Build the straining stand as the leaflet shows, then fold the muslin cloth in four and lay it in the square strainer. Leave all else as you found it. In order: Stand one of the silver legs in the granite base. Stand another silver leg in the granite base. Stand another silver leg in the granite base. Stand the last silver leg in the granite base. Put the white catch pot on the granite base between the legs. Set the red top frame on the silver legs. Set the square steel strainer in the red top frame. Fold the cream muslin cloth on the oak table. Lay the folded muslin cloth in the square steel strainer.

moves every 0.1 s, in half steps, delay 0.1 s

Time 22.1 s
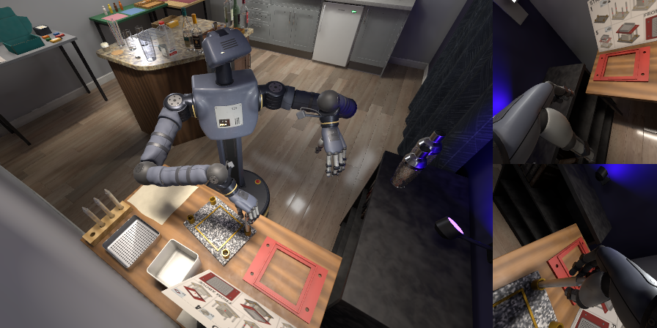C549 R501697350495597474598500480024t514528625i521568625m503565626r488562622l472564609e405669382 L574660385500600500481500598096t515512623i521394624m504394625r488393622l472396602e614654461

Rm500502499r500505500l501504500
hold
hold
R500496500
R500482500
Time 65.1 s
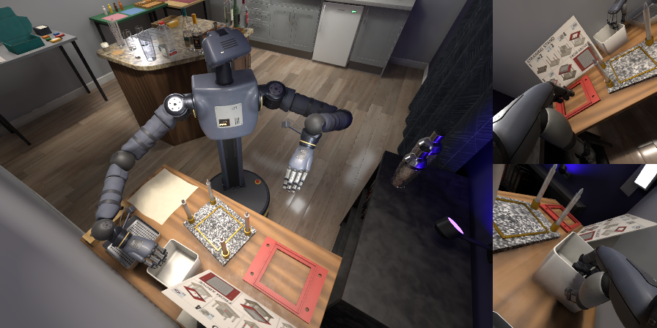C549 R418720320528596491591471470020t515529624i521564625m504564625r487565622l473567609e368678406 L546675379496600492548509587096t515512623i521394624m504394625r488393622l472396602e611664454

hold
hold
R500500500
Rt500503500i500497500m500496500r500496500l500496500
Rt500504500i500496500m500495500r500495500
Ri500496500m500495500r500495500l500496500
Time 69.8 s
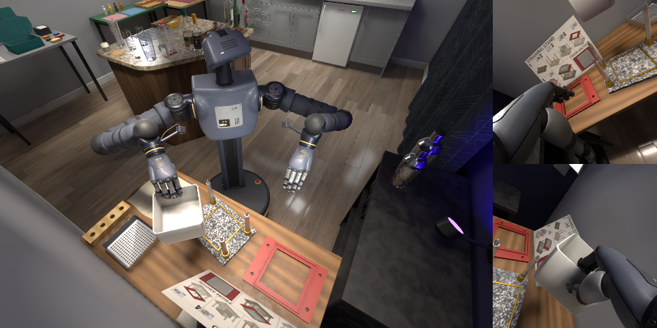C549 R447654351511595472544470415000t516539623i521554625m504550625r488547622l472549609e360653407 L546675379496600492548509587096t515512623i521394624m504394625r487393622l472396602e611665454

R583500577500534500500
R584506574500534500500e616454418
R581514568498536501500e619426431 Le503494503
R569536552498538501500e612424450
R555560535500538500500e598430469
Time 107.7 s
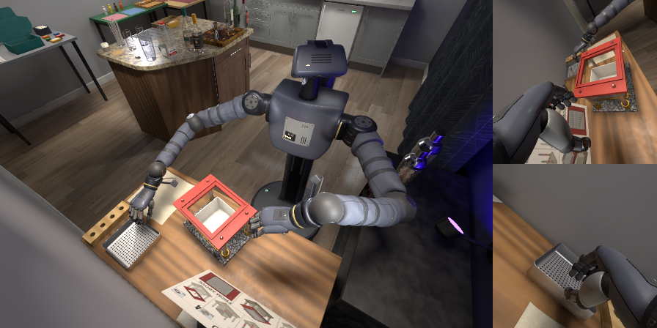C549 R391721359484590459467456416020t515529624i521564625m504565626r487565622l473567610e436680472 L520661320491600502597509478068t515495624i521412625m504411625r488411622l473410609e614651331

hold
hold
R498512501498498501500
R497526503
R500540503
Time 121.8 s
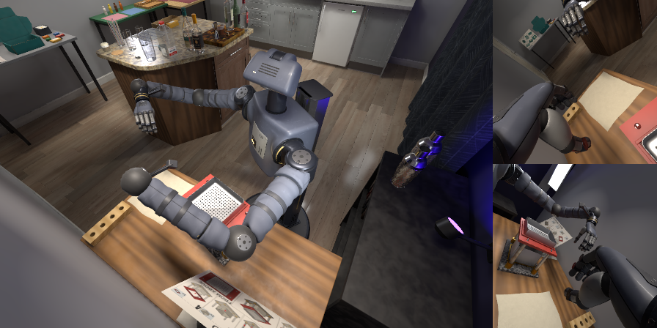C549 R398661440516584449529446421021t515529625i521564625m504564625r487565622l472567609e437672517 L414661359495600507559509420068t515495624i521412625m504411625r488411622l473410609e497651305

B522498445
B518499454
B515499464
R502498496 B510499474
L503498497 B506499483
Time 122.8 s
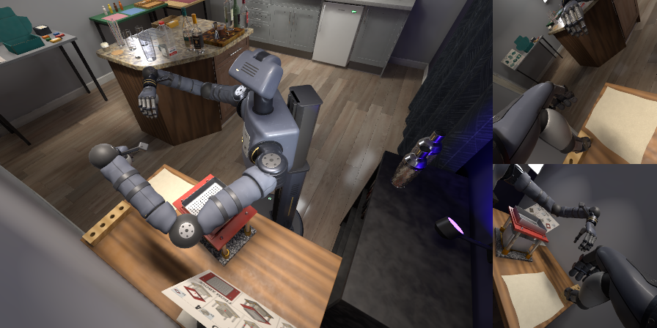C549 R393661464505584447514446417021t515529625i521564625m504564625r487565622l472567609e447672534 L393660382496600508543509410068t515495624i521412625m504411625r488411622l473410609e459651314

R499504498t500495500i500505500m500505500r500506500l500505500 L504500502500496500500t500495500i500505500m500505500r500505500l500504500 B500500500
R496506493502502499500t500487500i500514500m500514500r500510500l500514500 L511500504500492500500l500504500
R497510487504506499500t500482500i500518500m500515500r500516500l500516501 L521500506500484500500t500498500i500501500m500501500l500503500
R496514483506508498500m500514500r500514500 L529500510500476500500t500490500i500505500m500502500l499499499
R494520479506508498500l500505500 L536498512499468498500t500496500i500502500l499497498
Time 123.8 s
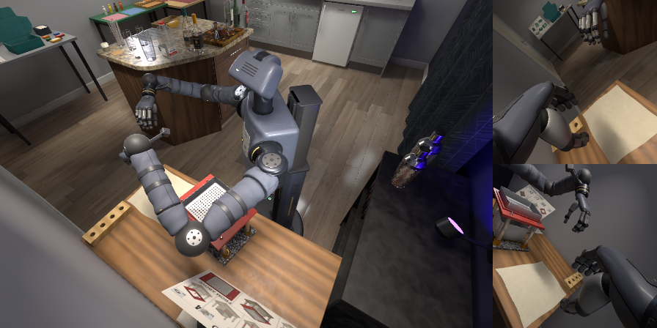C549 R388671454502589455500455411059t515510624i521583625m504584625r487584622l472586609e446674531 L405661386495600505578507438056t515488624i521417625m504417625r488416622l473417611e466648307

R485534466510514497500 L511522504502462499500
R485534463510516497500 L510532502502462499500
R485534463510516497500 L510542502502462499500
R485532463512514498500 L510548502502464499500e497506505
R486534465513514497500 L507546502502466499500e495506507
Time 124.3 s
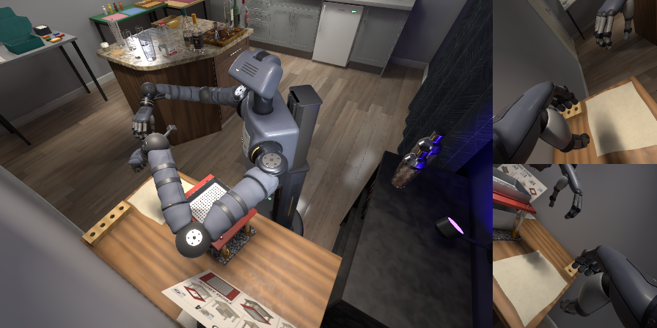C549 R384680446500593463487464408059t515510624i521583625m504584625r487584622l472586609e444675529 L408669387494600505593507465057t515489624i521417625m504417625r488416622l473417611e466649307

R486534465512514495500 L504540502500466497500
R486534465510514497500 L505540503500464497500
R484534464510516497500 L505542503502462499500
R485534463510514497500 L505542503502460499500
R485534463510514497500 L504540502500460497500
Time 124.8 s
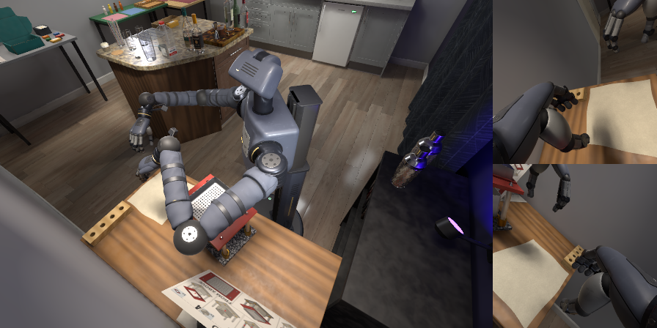C549 R380689437499596474473474407059t515510624i521583625m504584625r487584622l472586609e440676523 L409680387494600504600506498057t515489624i521417625m504417625r488416622l473417611e463652310

R485534463512514498500 L504540502499462498500
R485534466512516498500e483496476 L505542503500462500500
R485534466510516497500 L507542502502462499500
R484534464510514497500 L507540502502460499500e480514526
R485534463510514497500 L504542502500460497500e479498528
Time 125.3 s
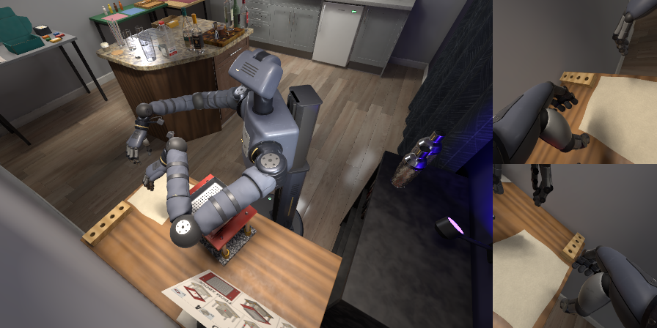C549 R376699428500599484460485409059t515510624i521583625m504584625r487584622l472586609e435677516 L410691388495600503594504533057t515489624i521417625m504417625r488416622l473417611e458657317

R485534463510514497500 L503540503502462499500e479482528
R486532465510514497500 L504540502502462499500e478474531
R486532467512514498500 L507540502500460497500e477472535
R489528470509512498500 L507540502500460497500e478476533
R490526475509510498500 L504540502502462499500e479478538
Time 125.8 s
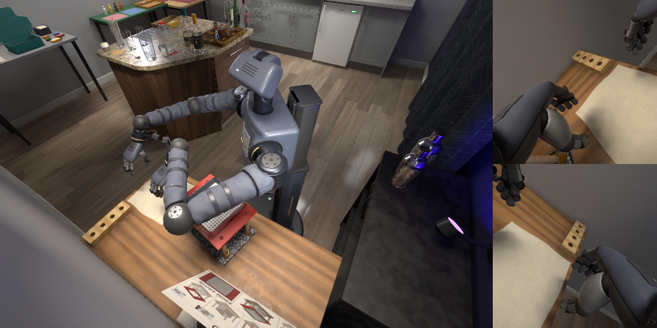C549 R372708418502600494448496415059t515510624i521583625m504584625r487584622l472586609e430677504 L412703388495600502574502568057t515489624i521417625m504417625r488416622l473417611e451652326

R493522482506506498500 L504540502502464499500e483486532
R497520490503504500500 L504536502502468499500e484488531
R497516497 L503532500500478500500e489492522
R499512498 L501526502500488500500e493498516
R499504498500500500500 L501514502
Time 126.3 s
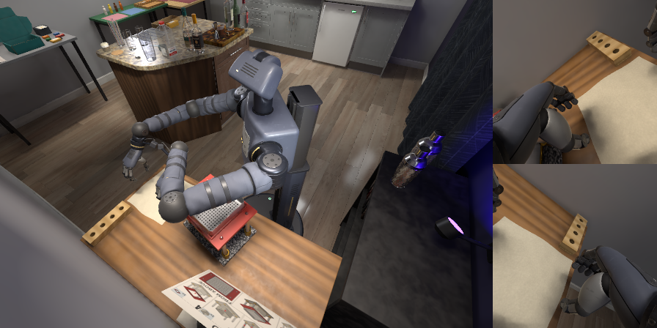C549 R371713416502600497445498417059t515510624i521583625m504584625r487584622l472586609e429679501 L412712388495600501556502583057t515489624i521417625m504417625r488416622l473417611e448650332

R502502499 L502506499
hold
hold
hold
Le496476508
Le496450514
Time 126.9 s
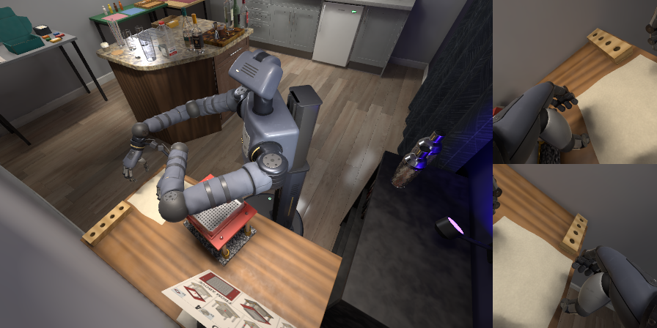C549 R371713415502600497445499417059t515510624i521583625m504584625r487584622l472586609e429679500 L413713388495600501555501584057t515489624i521417625m504417625r488416622l473417611e448650333

Le495434519
Le498434520
Le500454516
hold
hold
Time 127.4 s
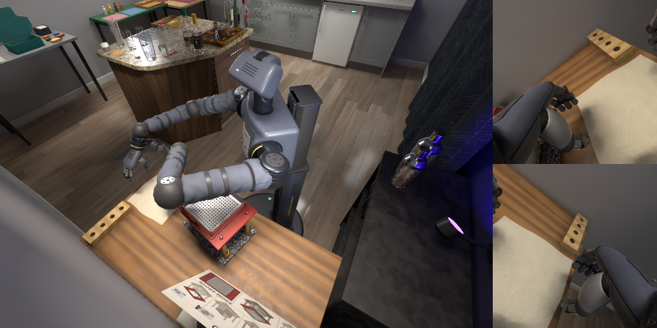C549 R371713416502600497445499417059t515510624i521583625m504584625r487584622l472586609e429679500 L413713389495600501555501583057t515489624i521417625m504417625r488416622l473417611e447636337

R500502500 L500502500
R502516499 L500516500
R502536499 L499534498
R502556499 L499554498
R500566500 L502566499
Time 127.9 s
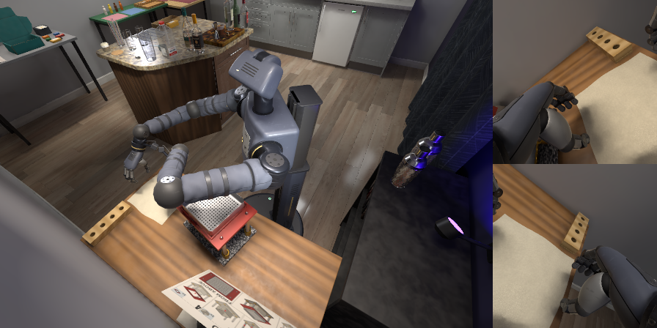C549 R371718415502600497445498417059t515510624i521583625m504584625r487584622l472586609e430682500 L412718388496600501555501584057t515489624i521417625m504417625r488416622l473417611e446640338

R500558500 L502558499
R500544500 L500544500
R500536500 L501536502
R500534500e503506497 L503534500e500540500
R500528500e503506497 L500530500e502538499
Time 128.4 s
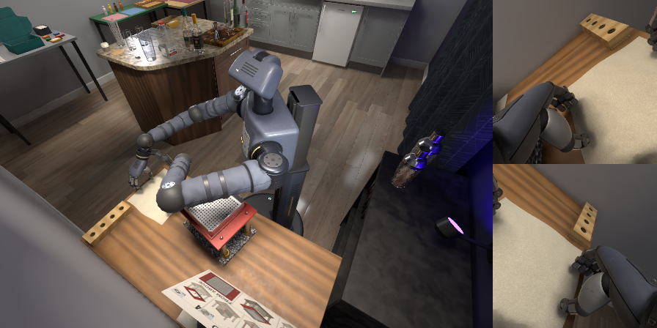C549 R371731415502600497445499417059t515510624i521583625m504584625r487584622l472586609e432686499 L413731388496600501555501584057t515489624i521417625m504417625r488416622l473417611e445647339

R500522500 L499524498e502526499
R503514500 L500512500
hold
Rt501501500
Rt501500500
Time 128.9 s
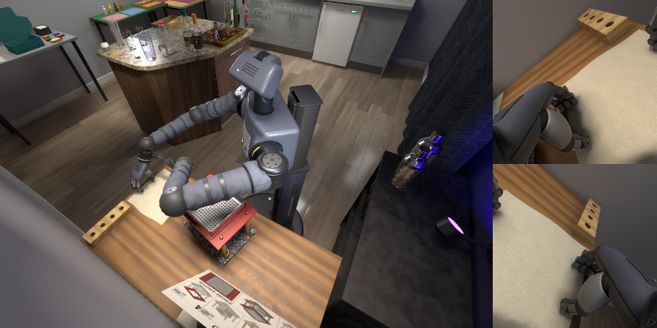C549 R371735415502600497445498417058t514510624i521583625m504584625r487584622l472586609e433688499 L412735388495600501555502583057t515489624i521417625m504417625r488416622l473417611e445653339

R500504500t501504500i500495500m500496500r500496500l500495500 Lt500495500i500504500m500504500r500504500l499496498
Rt501505500i500494500m500495500r500495500l500494500 Li500505500m500505500r500505500l499497498
Rm500495500r500495500l500494500 Lt500495500i500505500r500505500l499497498
Rt500505500i500495500m500495500r500495500l500494500 Lt500495500i500505500m500505500r500505500l499497498
Ri500495500m500495500r500494500l500494500 Li500505500m500505500r500505500l499497498
Rt500504500m500495500r500494500l500494500 Lt500496500i500505500m500505500r500505500l499496498
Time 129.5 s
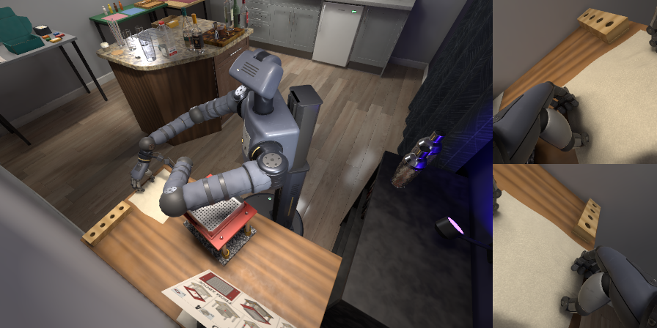C549 R371735415502600497445498417049t515513624i521577625m504579625r487578622l472578609e433687499 L413735388495600501555501583049t515486624i521423625m504422625r488422622l473418611e445653339

Rt500505500i500496500m500495500r500494500l500494500 Lt500496500i500505500m500505500r500505500l499492498
Ri500496500m500495500r500494500l500495500 Lt500495500i500505500m500504500r500505500
Rt500505500i500496500m500495500r500494500l500495500 Li500505500m500504500r500505500
Rt500505500i500496500m500495500r500494500l500495500 Lt500495500i500505500m500504500r500505500
Rt500506500i500496500m500495500r500494500l500495500 Lt500495500i500505500m500504500r500505500
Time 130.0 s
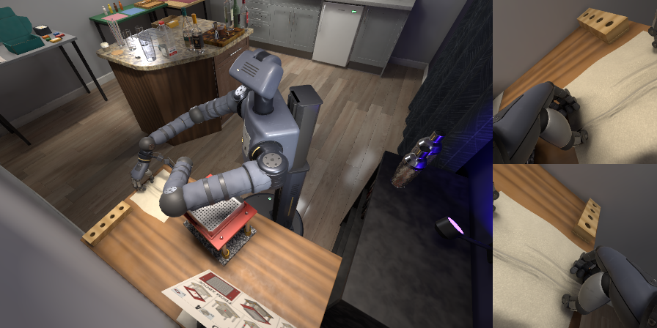C549 R371735415502600497445499417038t515517624i521570625m504571625r487568622l472569609e433687499 L413735388495600502555501583038t515482625i521431625m504429625r488430622l472410609e445653339

Rt500506500i500496500m500495500r500494500l500495500 Lt500495500i500505500m500504500r499505500
Rt500506500i500496500m500495500r500494500l500495500 Lt500495500i500506500m500504500r499505500
Rt500506500i500496500m500495500r500494499l500495500 Lt500495500i500506500m500504501r500505500
Rt500506500i500496500m500495500r500494499l500495500 Lt500494500i500506500m500504501r500506500
Rt500507500i500496500m500495500r500494500l500495500 Lt500494500i500506500m500505500r500506500
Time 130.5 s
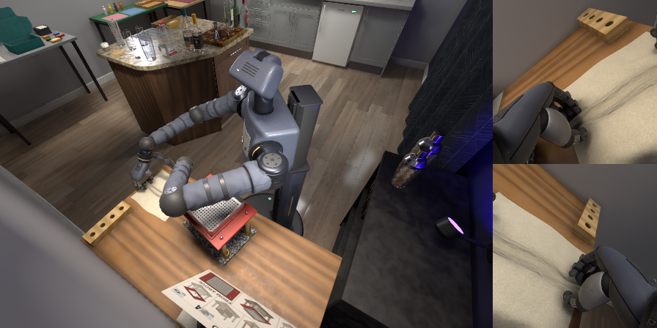C549 R371735415502600497445499417025t515524625i521564625m504563625r487559622l472561609e433687499 L413735389495600502555501583026t515478625i521439626m504435625r487438622l472410609e445653339

Rt500507500i500496500m500495500r500495500l500495500 Lt500494500i500506500m500505500r500506500
Rt500507500i500496501m500495500r500495500l500495500 Lt500494500i500506500m500505500r500506500
Rt500507500i500496500m500495500r500495500l500495500 Lt500494499i500506499m500505500r500506500
Rt500506500i500495500m500494500r500495500l500495500 Lt500494500i500507499m500505500r500506500
Rt500507500i500494500m500494500l500495500 Lt500494500m500505500r500506500
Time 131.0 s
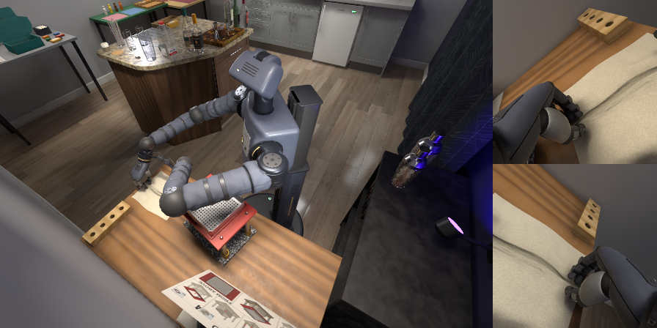C549 R371735415502600497445498417009t515533625i521558626m504555626r487551622l472554609e433687499 L413735388495600502555501583010t515471625i521448626m504443625r487447622l472410609e445653339

Rt500507500i500495500m500494500 Lm500504500
Rt500507499i500494499m500495499 Lt500493499m500505500
Rt500509499i500493498m500496499 Lt500492499m500505500
Rt501508498i500496499m500498499 Lt500495499i500503499m500505500
Rt501513496i499494498m501496498 Lt500493498m500500499
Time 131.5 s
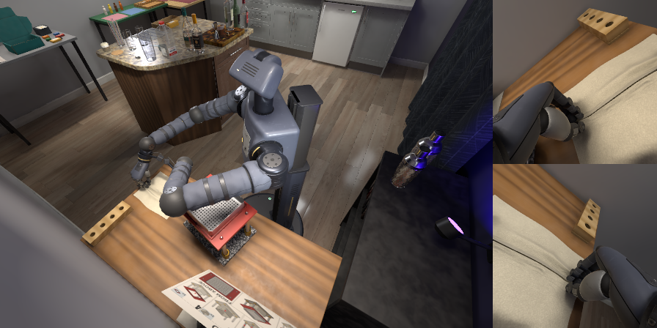C549 R371735415502600497445498417000t515537626i522552626m503550626r487547622l472549609e433687499 L413735389495600502555501583002t515467626i521450625m504450626r487453622l472410609e445653339

Rt501518494i499492497m501495498 Lt501488497i499506498m500501499
Lt501483495i498508497m500502498
hold
hold
hold
hold
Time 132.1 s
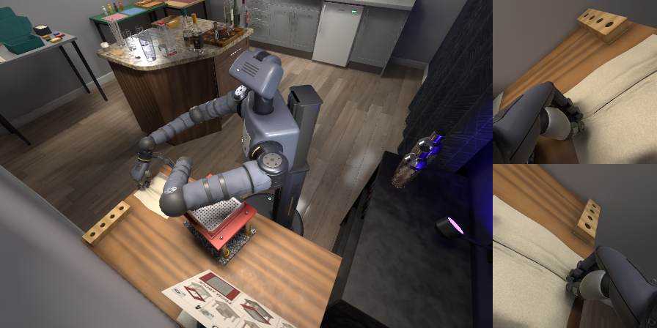C549 R371735415502600497445498417000t515539626i522551626m504549626r487547622l472549609e433687499 L413735389495600502555501583001t515466625i520450625m504451625r487453622l472410609e445653339

L500504497
R500496500 L500496497499498498500
R500486500 L500484497
R498474501 L500474500
R498468501 L500470500
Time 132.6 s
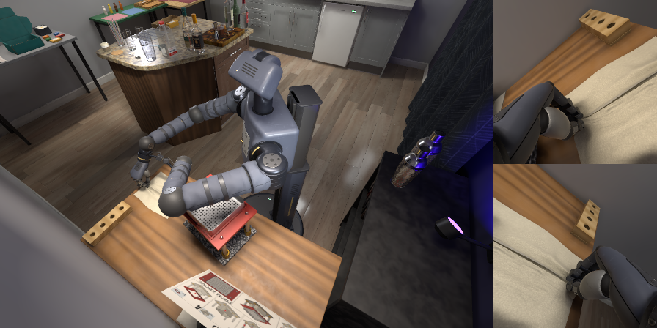C549 R371733415502600497445499416000t515540625i522552626m504549626r487547622l472549609e433687499 L412733388496600501554501584000t515464625i520450625m504451625r487453622l472410609e446652339

R500472500 L501472502
R500478500 L501480502
L500490500
hold
hold
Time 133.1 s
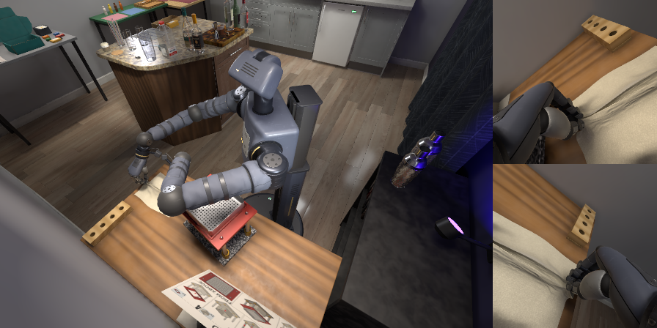C549 R371727415502600497445498417000t515540625i522552626m504549626r487547622l472549609e432685499 L412728388496600501554501584000t515464625i520450625m504451625r487453622l472410609e446649338

hold
hold
R500500500
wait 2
R500496500t501512496i499494498m500498498r500502500l500502500
R501492502t500499498i499505500m500509499r499512501l498511501
R501488502t500485499i499516500m500519499r500522501l499522501
R501490502t500480499i499520500m500523500r499522500l501522500
Rt500482500i500516499m500516500r501514499l501513499
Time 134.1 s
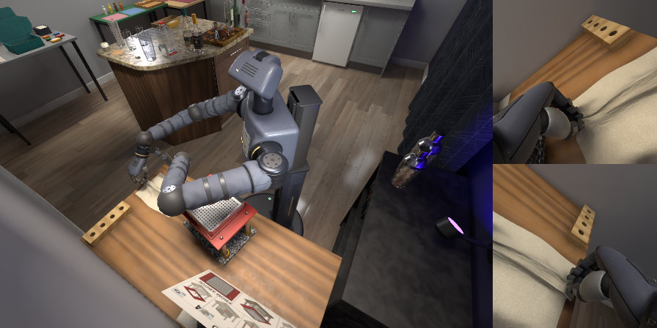C549 R371726415502600497445498417004t515538624i521557626m504557625r487558622l471559610e431684500 L412728388496600501554501584000t515464625i520450625m504451625r487453622l472410609e446649338

Ri500509499r501507499l501508499
Rt500497500
Ri500501500
hold
R503500500500498500500t500496500i500504500m500504500r500504500l500504500
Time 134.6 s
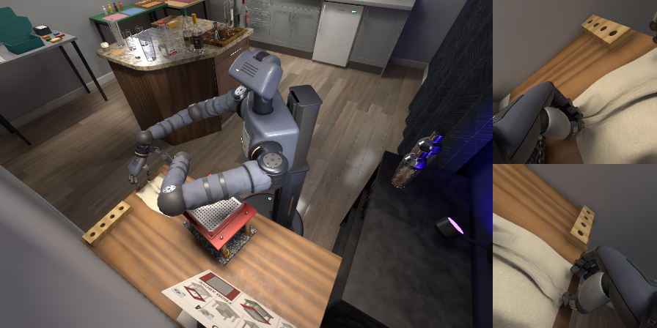C549 R371726415502600497445498417038t515520624i521574625m504573625r488573621l472576609e431684500 L412728388496600501554501584000t515464625i520450625m504451625r487453622l472410609e446649338

R508508504503496503500i500504500
R515518506505496506500
R518524506506496508500
R518526506505496509500r500501500
R512526505
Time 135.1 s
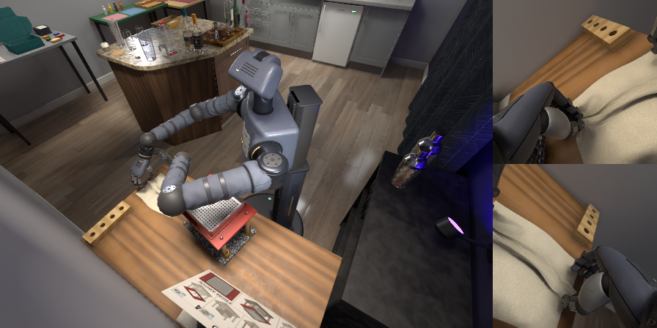C549 R374729417498600500448499415046t515516624i521577625m504577625r488577621l472580609e433685502 L412728388496600501554501584000t515464625i520450625m504451625r487453622l472410609e446649338

R505528503
R501524502
R500520500
R500512500
hold
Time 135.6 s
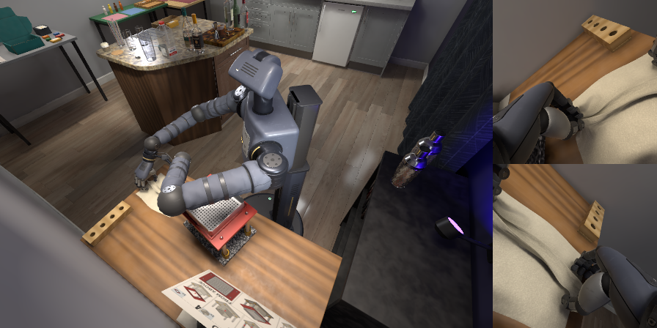C549 R375735417496600501448498414047t515516624i521577625m504577625r488578621l472580609e435688503 L413728388496600501554501584000t515464625i520450625m504451625r487453622l472410609e446649338

R500506500 L500500500
hold
Rt500496500i500505500m500505500r500505500l500505500
Rt500486500i500513500m500513500r500513500l500513499
Rt500475499i500520500m500521500r500520500l500518496
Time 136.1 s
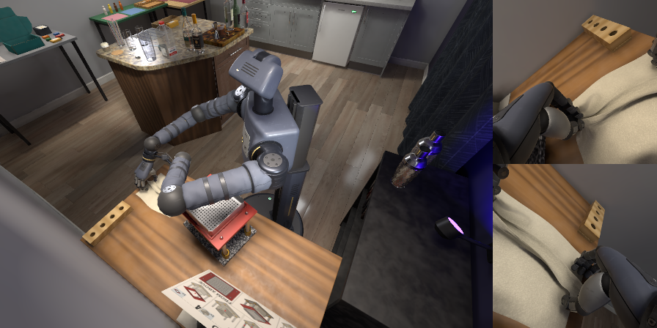C549 R375735417496600501448499414050t515515624i521580625m504580625r488581621l472583609e435688502 L413728388496600501554501584000t515464625i520450625m504451625r487453622l472410609e446649338

Rt501467496i500523499m500523500r500521500l500518493
Rt501472493m500517500
Rt501486495m500511500r500507500
Rt500502501m501506500r500504500
Rt499508504m501504500
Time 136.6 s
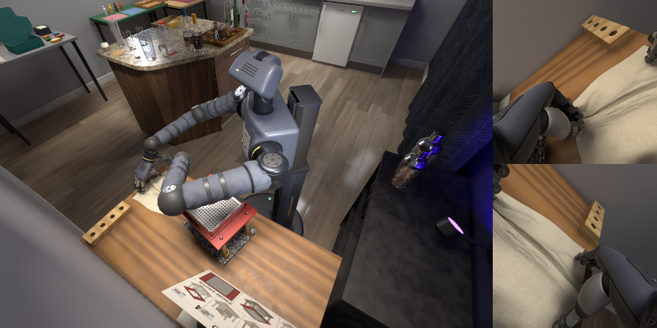C549 R375735417496600500448498414096t516479619i521606624m504607625r487605622l472604603e435688503 L413727388496600501554501584000t515464625i520450625m504451625r487453622l472410609e446649338

hold
Rt500505502
Rm500499500
hold
Rt500503501m500498500
Rm500498500
Rm500497500
hold
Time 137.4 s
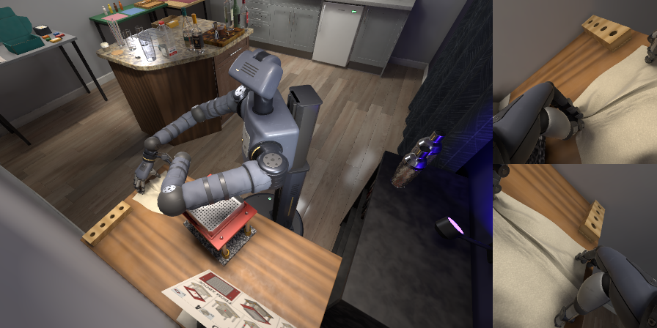C549 R375735417496600501448499414096t515487623i521606624m504608625r487607622l472604602e435688503 L413727388496600501554501584000t515464625i520450625m504451625r487453622l472410609e446649338

Rt501503501m500497500
hold
R500500500t500505501i500496501m500494500r500496500l500497502
R500494500t500512501i500488501m500487500r500488500l500491505
R500488500t500516501i500487500m500487500
R499482498t500514501i500489500m500487501r500489500l501491504
R499482496t500512500i500488500m500487500r500488500l501491503
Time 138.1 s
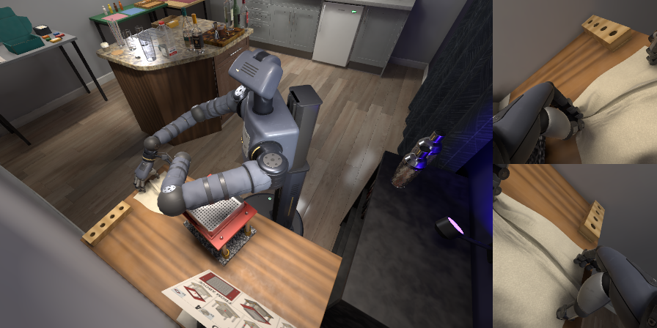C549 R375734417496600501448499414077t515501624i521593625m504593625r488596622l472596607e434688503 L413728388496600501554501584000t515464625i520450625m504451625r487453622l472410609e446649338

R496484493t500513500i500487500m500488500r500488500l500490502
R496486493t500512500i500488500m500488500r500488500l500488501
R496492495t500501500i500499500m499500500l500493500
Rt500504500i500498500m500499500r500493500l500493500
Rt500502500i500496500m500496500r500495500
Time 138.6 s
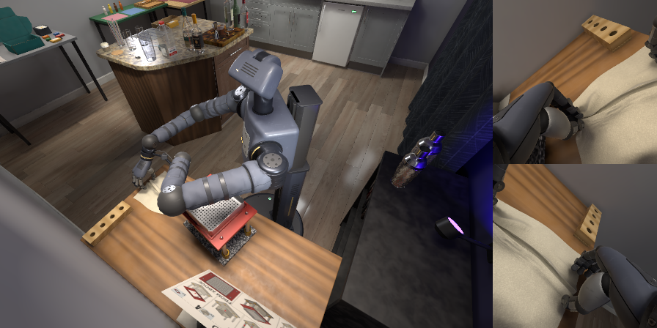C549 R374731416496600501448499414048t515515625i521578625m504578625r488580622l473581609e433687502 L413728388496600501554501584000t515464625i520450625m504451625r487453622l472410609e446649338

Ri500495500m500495500
Rt500499500i500499500m500499500
Rt500505499i500498500m500499500
Rt500504500i500496500m500496500r500496500l500497500
R500504500499500496500t500505500i500495500m500495500l500496500
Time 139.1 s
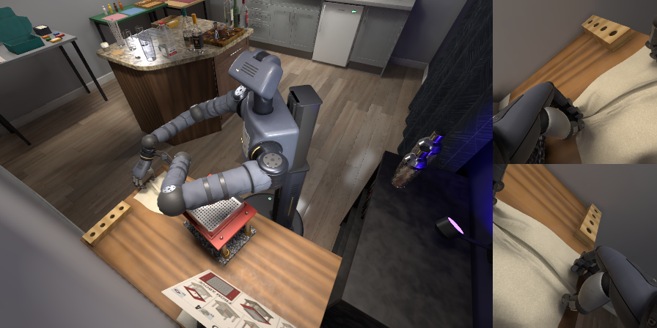C549 R374731416496600501448499414042t515519624i521575625m504576625r488575622l473577609e433687502 L413728388496600501554501584000t515464625i520450625m504451625r487453622l472410609e446649338

R499510498496500493500t500500501i500499500m500498500
R499516498t500505500i500498500m500499500
R500518500t500502500i500499500m500498500
R500516500t500505499i500497500r500495500l500495500
R500514500t500499500i500499500r500500499l500500499
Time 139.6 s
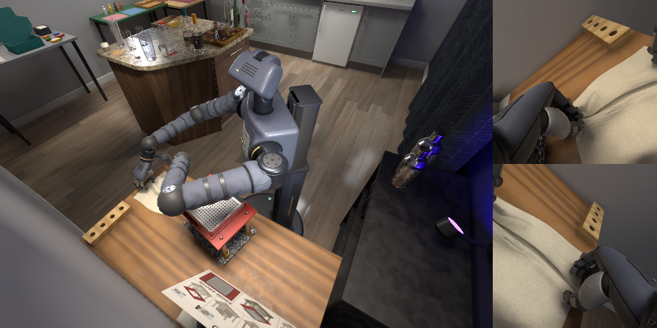C549 R374734416499600499448499414032t515524625i521570625m504571625r488571622l473573609e434688501 L413728388496600501554501584000t515464625i520450625m504451625r487453622l472410609e446649338

R500510500t500499500r500501500l500501500
Ri500501500
Rl500501500
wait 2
Rt500504500i500495500m500495500r500495500l500495500
hold
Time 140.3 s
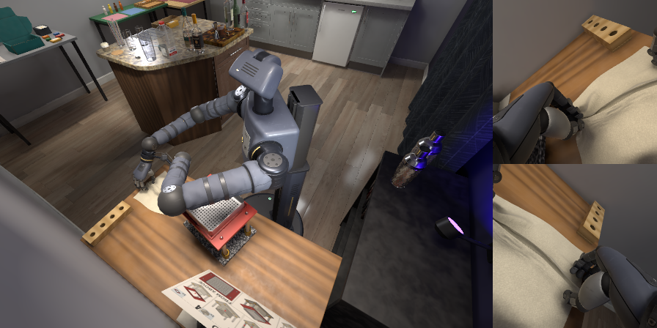C549 R374735416499600499448499414031t515524624i521570625m504570625r488571622l473573609e434688500 L413727388496600501554501584000t515464625i520450625m504451625r487453622l472410609e446649338

Rt500504500i500495500m500495500r500494500l500495500
Rt500504500i500495500m500495500r500494500l500495500
Rt500504500i500495500m500495500r500494500l500495500
Rt500504500i500495500m500495500r500494500l500495500
Rt500505500i500495500m500495500r500494500l500495500
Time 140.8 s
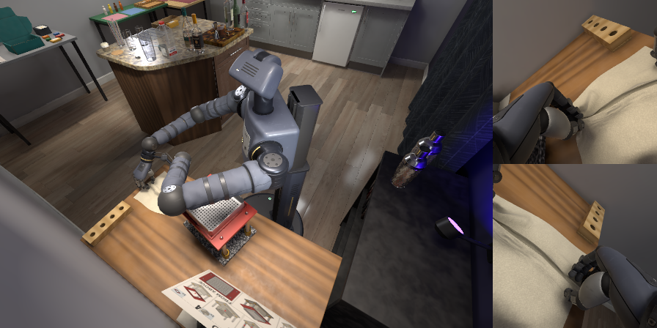C549 R374735416499600499448499414018t515528624i521561626m504561625r488560622l473563609e434688500 L413727388496600501554501584000t515464625i520450625m504451625r487453622l472410609e446649338

Rt500505500i500495500m500495500r500494500l500495500
Rt500505500i500494500m500495500r500494500l500495500
Rt500506500i500494500m500495500r500494500l500495500
Rt500506500i500494500m500495500r500494500l500495500
Rt500506500i500494499m500495500r500494499l500495500
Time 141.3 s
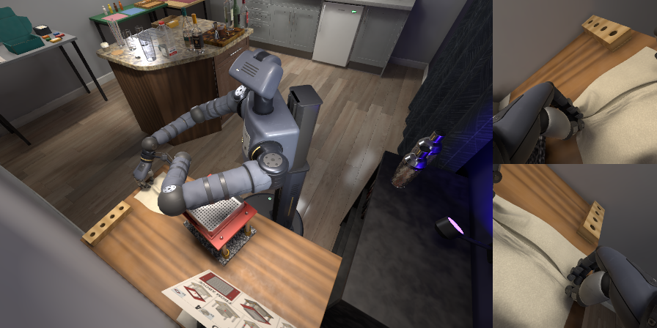C549 R374735416499600499448499414004t515534625i521553626m504553626r487551622l472555609e434688500 L413727388496600501554501584000t515464625i520450625m504451625r487453622l472410609e446649338

Rt500507500i500493499m500495500l500495500
Rt500505499i500496499l500495500
Rt501509497i500495498m500498498
Rt501514496i499493498m500496498
Rt502517495i499491497m500495498
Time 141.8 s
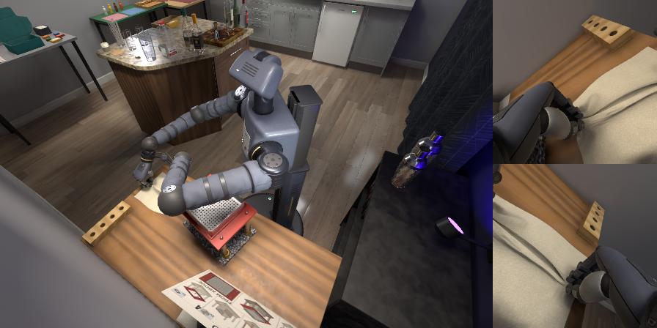C549 R374735416499600499448499414000t515536625i522549625m504550625r487547621l472549609e434688500 L413727388496600501554501584000t515464625i520450625m504451625r487453622l472410609e446649338

hold
R501506502500500497500
R500496503498500494500
R497486503495500494500
R491476502495500494500
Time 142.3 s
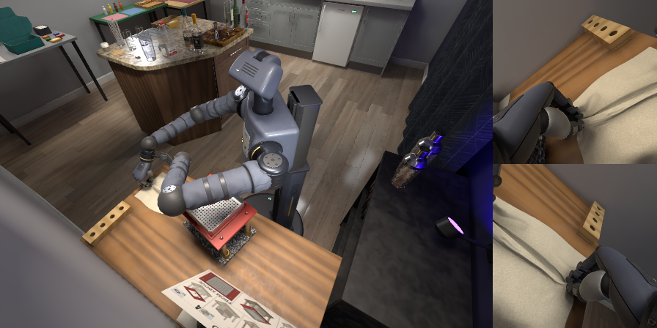C549 R374734416502600498448499414000t515539625i522549625m504548625r487547621l472549609e434688500 L413728388496600501554501584000t515464625i520450625m504451625r487453622l472410609e446649338

R489470499
R488472495
R491480495
R493488498
hold
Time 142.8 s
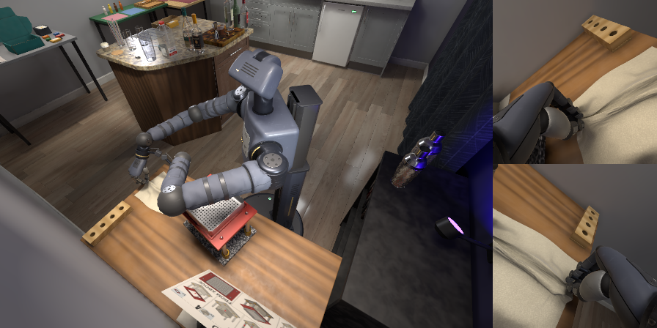C549 R372728415504600496448499414000t515539625i522549625m504548625r487547621l472549609e432686499 L413728388496600501554501584000t515464625i520450625m504451625r487453622l472410609e446649338

hold
hold
R504506502
R507512502
R510514502e504500507
R508512501
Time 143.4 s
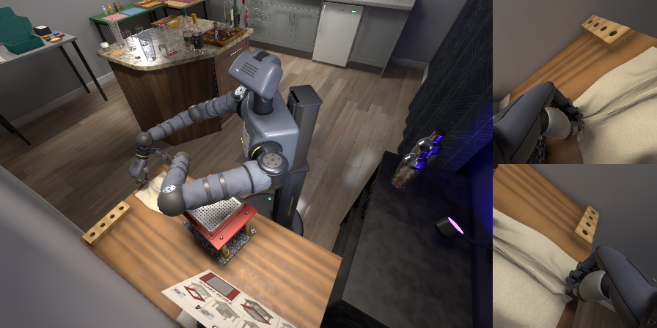C549 R372729415504600496448499414000t515539625i522549625m504548625r487547621l472549609e432686499 L413728388496600501554501584000t515464625i520450625m504451625r487453622l472410609e446649338

hold
R503504500
hold
hold
R500496500i498492497
R500494500t501506497i499500499m500504499r499507501l498506501
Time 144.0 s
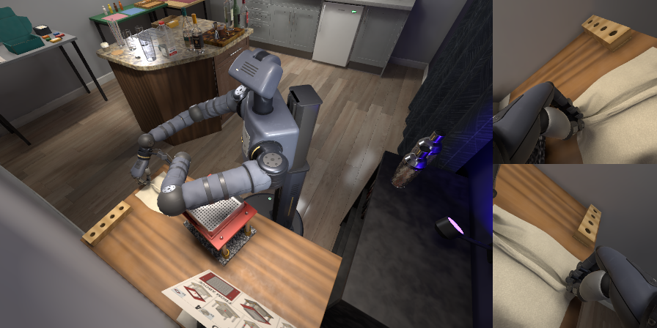C549 R373731416504600496448499414000t515539625i522549625m504548625r487547621l472549609e433686500 L413728388496600501554501584000t515464625i520450625m504451625r487453622l472410609e446649338

R501492502t500491499i500514502m500511499r499518502l498516501
R503494503t500481500i500524501m500523502r500527502l499523501
Rt501480500m501517500r500520500l501520499
Rt500487500i499515498m501514500r501510498
Ri500507498m500507499r501503498l502506499
